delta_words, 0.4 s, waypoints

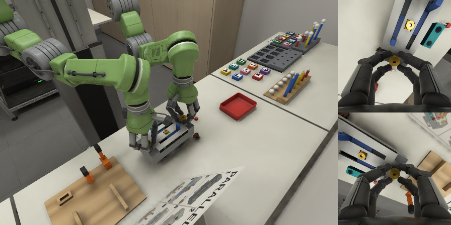R -98 482 367, 0 100 0, -28 0 -96, 12, tips 19 -14 147, 18 14 146, -18 14 147, -18 -14 147. L 22 482 474, 0 100 0, -88 0 47, 11, tips 18 14 146, 18 -14 147, -18 -14 146, -18 14 146. Base. Camera 582, -4 69 72, 100 6 0

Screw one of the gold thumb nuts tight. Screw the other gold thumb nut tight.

R right 0 tipaway 0 close 12t500508500i500493500m500492500r500507500 L up 1 tipaway 0 close 11t500494500i500507500m500506500r500493500 B501500499
